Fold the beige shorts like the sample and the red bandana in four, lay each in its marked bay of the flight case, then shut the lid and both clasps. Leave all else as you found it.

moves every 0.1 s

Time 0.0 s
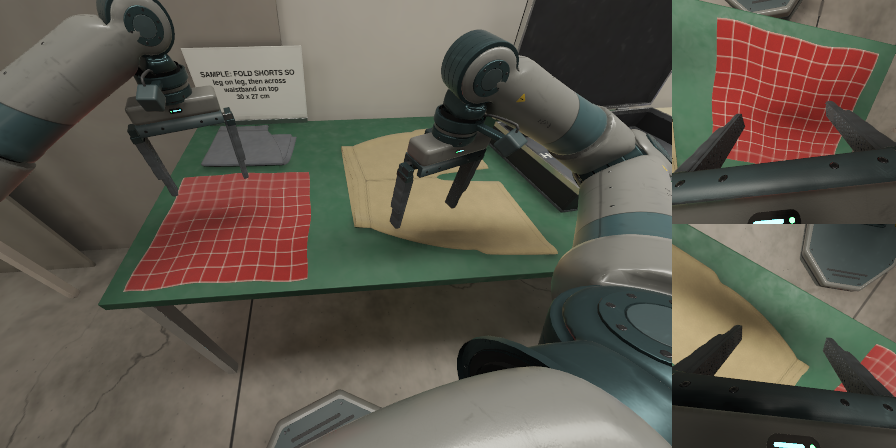C549 R545595342500600500409500460128e621565340 L435586355500600500408500460128e381551298 E476548

R500499499 L500499499
E490496
E465485
E430470
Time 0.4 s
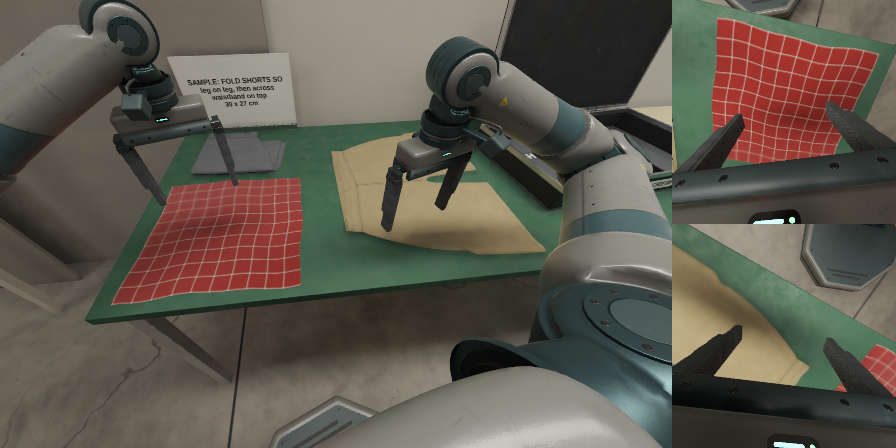C547 R537596345500600500412500453128e612566348 L426586350500600500412500453128e377552289 E472546

R499499498 L499499498 E400457
E383450
E386452
E408461
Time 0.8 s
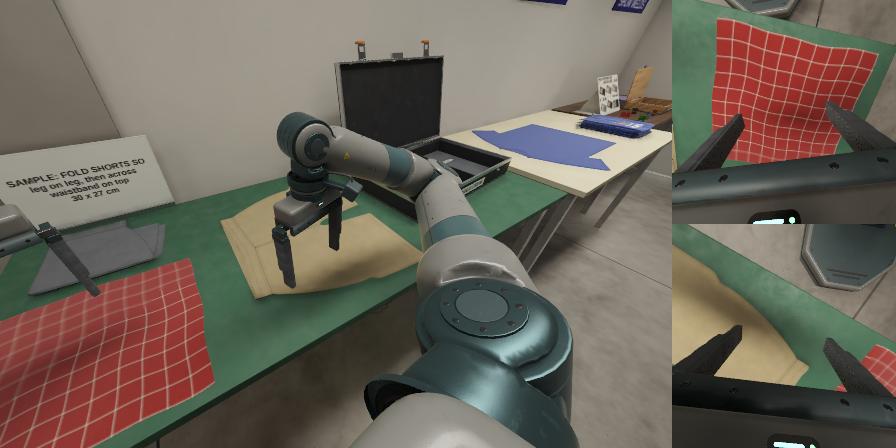C536 R481600347500600500442500418128e548570384 L380590302500600500442500418128e363556225 E445535

E443476
hold
hold
hold
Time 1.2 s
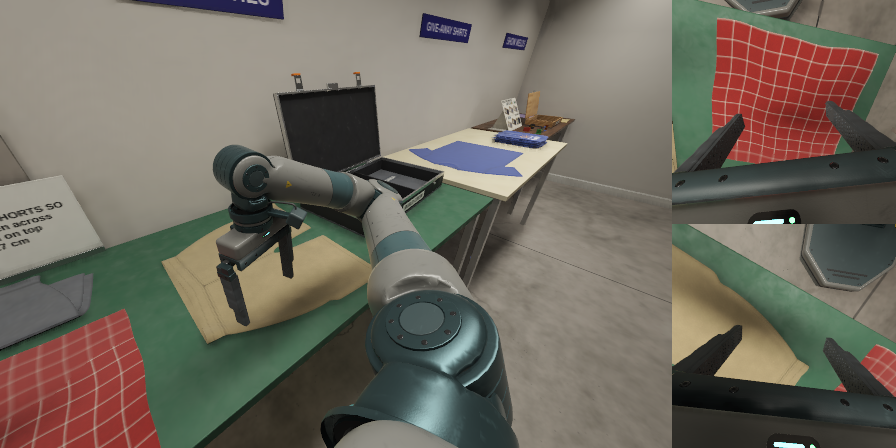C532 R464602343500600500454500411128e525571389 L371592284500600500454500411128e365557205 E437532

hold
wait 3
B502494497
B505485491
B509474485
